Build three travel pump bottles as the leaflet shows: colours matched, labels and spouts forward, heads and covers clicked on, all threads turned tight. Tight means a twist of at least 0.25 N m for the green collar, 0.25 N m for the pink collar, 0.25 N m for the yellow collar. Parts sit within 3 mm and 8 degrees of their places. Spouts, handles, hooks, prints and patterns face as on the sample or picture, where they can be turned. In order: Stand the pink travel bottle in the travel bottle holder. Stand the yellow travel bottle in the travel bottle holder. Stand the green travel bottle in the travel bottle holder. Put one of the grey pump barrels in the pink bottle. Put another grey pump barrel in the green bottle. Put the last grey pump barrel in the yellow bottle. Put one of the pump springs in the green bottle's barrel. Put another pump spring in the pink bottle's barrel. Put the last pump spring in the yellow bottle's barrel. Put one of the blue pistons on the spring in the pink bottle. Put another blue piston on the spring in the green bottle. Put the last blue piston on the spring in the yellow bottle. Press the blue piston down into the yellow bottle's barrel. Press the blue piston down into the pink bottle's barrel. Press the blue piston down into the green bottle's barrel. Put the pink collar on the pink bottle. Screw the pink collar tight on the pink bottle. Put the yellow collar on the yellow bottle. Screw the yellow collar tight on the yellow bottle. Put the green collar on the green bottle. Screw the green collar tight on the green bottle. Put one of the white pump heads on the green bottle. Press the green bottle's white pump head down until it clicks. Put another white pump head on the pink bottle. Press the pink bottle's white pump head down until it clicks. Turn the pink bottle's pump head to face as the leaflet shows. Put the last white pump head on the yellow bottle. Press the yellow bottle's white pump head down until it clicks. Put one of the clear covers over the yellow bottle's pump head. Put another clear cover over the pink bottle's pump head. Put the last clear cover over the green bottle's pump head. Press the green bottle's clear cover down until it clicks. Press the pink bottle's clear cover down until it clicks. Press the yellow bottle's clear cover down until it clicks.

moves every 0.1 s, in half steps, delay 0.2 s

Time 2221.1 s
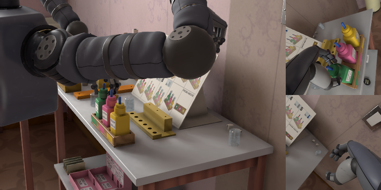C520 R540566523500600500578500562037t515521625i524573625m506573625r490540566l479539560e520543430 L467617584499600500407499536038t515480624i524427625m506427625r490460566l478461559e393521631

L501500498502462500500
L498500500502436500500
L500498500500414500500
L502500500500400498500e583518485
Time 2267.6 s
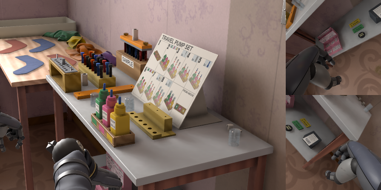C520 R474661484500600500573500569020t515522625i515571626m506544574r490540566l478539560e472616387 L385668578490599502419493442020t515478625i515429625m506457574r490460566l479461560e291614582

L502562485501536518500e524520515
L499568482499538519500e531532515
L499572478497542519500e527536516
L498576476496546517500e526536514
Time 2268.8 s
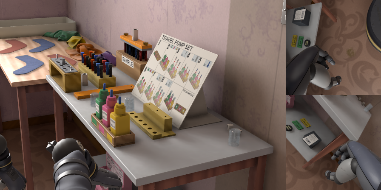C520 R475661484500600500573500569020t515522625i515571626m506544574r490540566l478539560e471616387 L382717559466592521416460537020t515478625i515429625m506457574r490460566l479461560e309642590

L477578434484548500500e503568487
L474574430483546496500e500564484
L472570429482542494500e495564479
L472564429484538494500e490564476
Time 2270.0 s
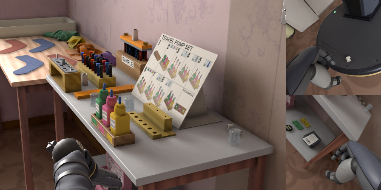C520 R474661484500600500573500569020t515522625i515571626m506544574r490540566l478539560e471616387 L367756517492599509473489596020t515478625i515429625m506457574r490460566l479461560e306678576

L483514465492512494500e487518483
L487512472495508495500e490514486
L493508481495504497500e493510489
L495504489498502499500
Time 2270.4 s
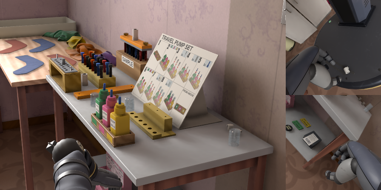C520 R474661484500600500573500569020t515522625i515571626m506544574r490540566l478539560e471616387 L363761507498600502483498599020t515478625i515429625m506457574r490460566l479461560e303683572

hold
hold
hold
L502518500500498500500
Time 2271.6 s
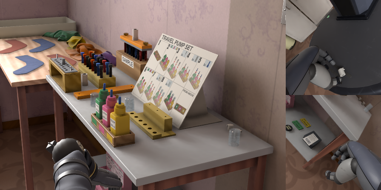C520 R475661484500600500573500569020t515522625i515571626m506544574r490540566l478539560e471616387 L364776504500600500479500598020t515478625i515429625m506457574r490460566l479461560e304690566

L500512500
L500504500
hold
hold
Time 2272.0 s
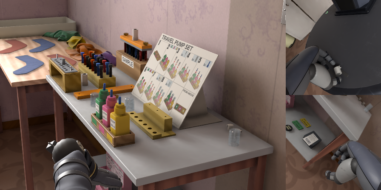C520 R475661484500600500573500569020t515522625i515571626m506544574r490540566l478539560e471616387 L364782504500600500477500597020t515478625i515429625m506457574r490460566l479461560e305693564

hold
L496498501
L493498504
hold
hold
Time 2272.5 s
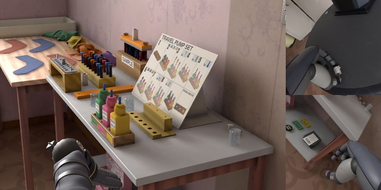C520 R475661484500600500573500569020t515522625i515571626m506544574r490540566l478539560e471616387 L364782504500600500477500597020t515478625i515429625m506457574r490460566l479461560e305693564

hold
Lt500493500i500504500
hold
Lt500494500i500504500
Lt500495500i500505500
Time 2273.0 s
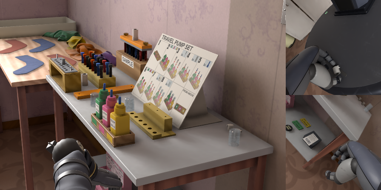C520 R474661484500600500573500569020t515522625i515571626m506544574r490540566l478539560e471616387 L363782504500600500477500597016t515475625i515431625m506457574r490460566l479461560e304692564

Lt500495500
Lt500495500i500505500
Lt500497500i500503500
Lt500496499i500504499m500500499
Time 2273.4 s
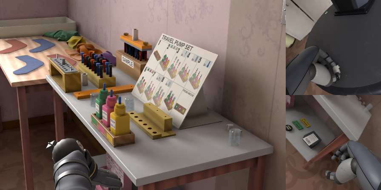C520 R474661484500600500573500569020t515522625i515571626m506544574r490540566l478539560e471616387 L363782504500600500477500597008t515469625i515435626m506457574r490460566l479461560e304692564

Lt501492497i501508497m500500497r500500497l501500498
Lt501490497i502510497
Lt501489496i502510497m500500497r500500497l501500497
Lm500500497r500500497
Lm500500497r500500497l501500497
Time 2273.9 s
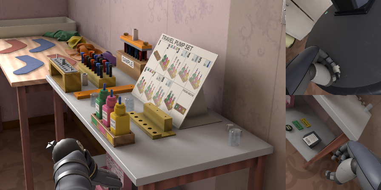C520 R474661484500600500573500569020t515522625i515571626m506544574r490540566l478539560e471616387 L363782504500600500477500597006t515468624i516437625m506457572r490460564l479461558e304692564

Lm500500497r500500497
L500492500
L500478500t501491498m500500497r500499497l500500498
L500466500
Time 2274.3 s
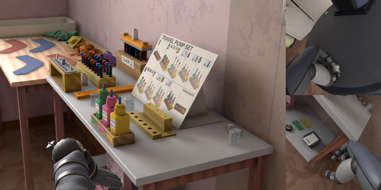C520 R474661484500600500573500569020t515522625i515571626m506544574r490540566l478539560e471616387 L363782504500600500477500597005t515466624i516437625m506456568r490460560l480461555e304692564

L500460500m500500497l500499498
L500458500
L500458500m500499498r499499499l500499499
L500460500
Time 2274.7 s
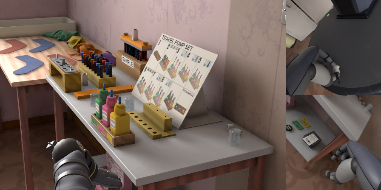C520 R474661484500600500573500569020t515522625i515571626m506544574r490540566l478539560e471616387 L363776504500600500477500597005t515467624i516437625m506456565r491459558l479461553e302690566

L498460500
L500460500r500499499l500499499
L500462500
L500472502
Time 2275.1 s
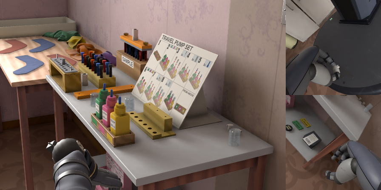C520 R474661484500600500573500569020t515522625i515571626m506544574r490540566l478539560e471616387 L363767504500600500477500597006t515467624i516437625m506455563r490459557l479460552e300687568

hold
hold
hold
L500500500
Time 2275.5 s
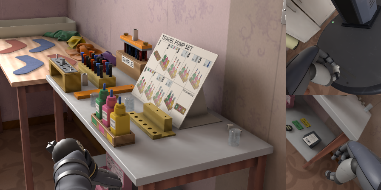C520 R474661484500600500573500569020t515522625i515571626m506544574r490540566l478539560e471616387 L363761505500600500477500597006t515467624i516437625m506455563r490458556l478459551e299684570

L503498503500498500500
L505494511500496500500
L509492520500494500500e501484514
L514488530500492500500e505476521
L516484539500488500500e504470524
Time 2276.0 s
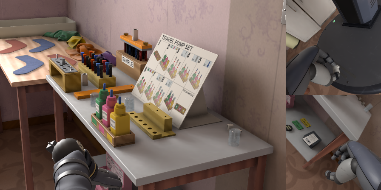C520 R474661484500600500573500569020t515522625i515571626m506544574r490540566l478539560e471616387 L364760506500600500475500597006t515467624i516437625m506455563r490458556l478459551e299684570

L520478547500484500500e500466525
L524472554500482500500e498460525
L528466561500478500500e497452528
L529460567500474500500e495446528
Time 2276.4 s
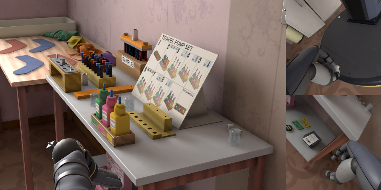C520 R474661484500600500573500569020t515522625i515571626m506544574r490540566l478539560e471616387 L367757514500600500467500594006t515467624i516437625m506455563r490458556l478459551e300678575

L529452573500470500500e490442525
L532444577500464500500e485438522
L530436579500460500500e482436519
L530430579500456500500e479434516
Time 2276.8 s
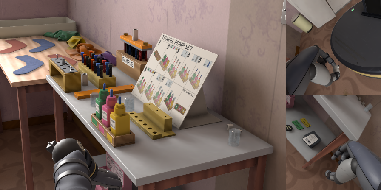C520 R475661484500600500573500569020t515522625i515571626m506544574r490540566l478539560e471616387 L373748528500600500450500586006t515467624i516437625m506455563r490458556l478459551e299667580

L530424577500454500500e476436510
L527420574500452500500e474438504
L522416571500450500500e473442499
L520414565500448500500e474446496
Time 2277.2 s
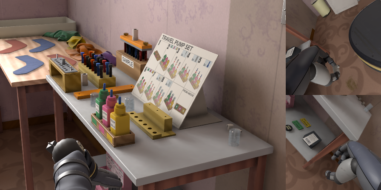C520 R474661484500600500573500569020t515522625i515571626m506544574r490540566l478539560e471616387 L380733545500600500425500566006t515467624i516437625m506455563r490458556l478459551e294653584

L517416558500448500500e476452494
L513418552500448500500e475460492
L512418547500450502500e480468493
L510418541500452502500e484470496
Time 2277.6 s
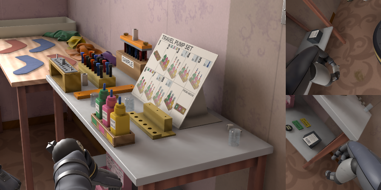C520 R475661484500600500573500569020t515522625i515571626m506544574r490540566l478539560e471616387 L384715559500600500406500533006t515467624i516437625m506455563r490458556l478459551e288641583

Re500500500 L507422537500452500500e490468494
R500500500 L506426532500454500500e493470496
L502428526500458500500t502490497i500510497r500499500e499474496
L502430524500460502500e500470500
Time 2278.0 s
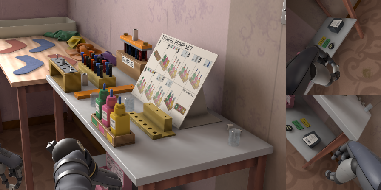C520 R474661484500600500573500569020t515522625i515571626m506544574r490540566l478539560e471616387 L386697569500600500400500497005t515467624i516437625m506455563r490458556l478459551e285634581

L501434520500462502500e507470502
L501438518500464500500e504468501
L498442515500466500500e506470500
L497446513500470500500e510470499
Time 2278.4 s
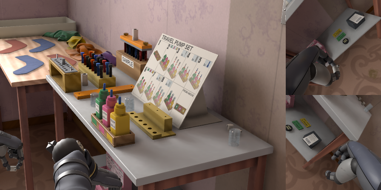C520 R475661484500600500573500569020t515522625i515571626m506544574r490540566l478539560e471616387 L387682574500600500406500467005t516467624i515437625m506455563r490457556l478459551e285628581

L496452509500472502500e511470501
L496456509500476502500e510468499
L498460507500478500500e506470499
L497466505500482500500e508476498
